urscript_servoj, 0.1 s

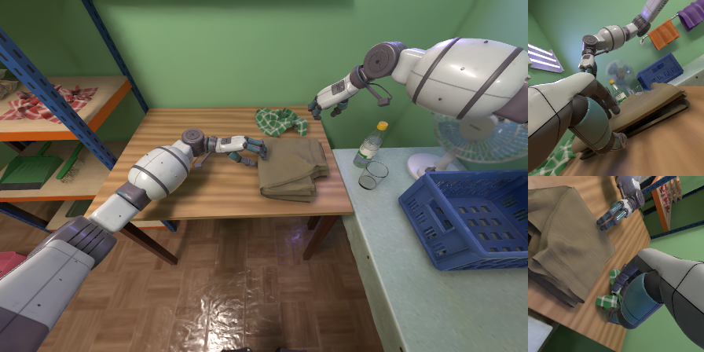R joints 112 52 -89 91 96 -50 -65, 846 -238 964, 48 -15 -87, 3 99 -16, 35, tips 21 30 153, 30 85 154, 6 86 154. L joints 66 32 -45 75 130 -63 -88, 741 28 823, 0 -72 -70, 0 70 -72, 42, tips 21 -27 153, 30 -89 154, 5 -89 154. Torso joints 437. Base. Head 0 52. Camera 212 0 1384, 62 0 -78, 0 -100 0
servoj([1.9561, 0.9127, -1.5485, 1.5937, 1.6712, -0.8712, -1.1292]) # right
rq_move(181) # right
set_thumb([0.021, 0.030, 0.153]) # right
set_index([0.030, 0.085, 0.154]) # right
set_middle([0.006, 0.086, 0.154]) # right
servoj([1.1587, 0.5578, -0.7919, 1.3174, 2.2702, -1.0992, -1.5324]) # left
rq_move(166) # left
set_thumb([0.021, -0.027, 0.153]) # left
set_index([0.030, -0.089, 0.154]) # left
set_middle([0.005, -0.089, 0.154]) # left
set_torso([0.437])
set_base([0.000, 0.000, 0.0000])
set_head([0.0005, 0.9016])

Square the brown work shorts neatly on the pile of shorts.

set_index([0.030, 0.086, 0.154]) # right
servoj([1.1575, 0.5501, -0.7934, 1.3161, 2.2646, -1.0933, -1.5319]) # left
set_index([0.029, -0.089, 0.154]) # left
set_base([0.000, 0.000, -0.0003])
